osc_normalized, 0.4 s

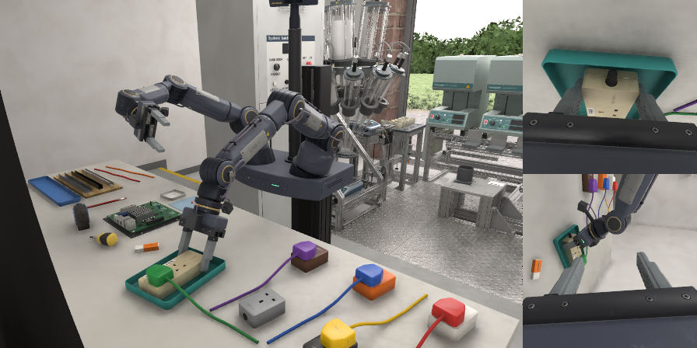R 643 31 274, 12 94 -33, -8 34 94, 72. L 762 279 22, 48 5 -88, -10 100 0, 66. Camera 1241 934 502, -71 -63 -32, -66 75 -3

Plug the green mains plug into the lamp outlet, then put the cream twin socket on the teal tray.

[0.000, 0.000, 0.000, 0.000, 0.000, 0.000, -0.32, -0.004, -0.004, 0.055, 0.000, 0.000, 0.000, -0.47]
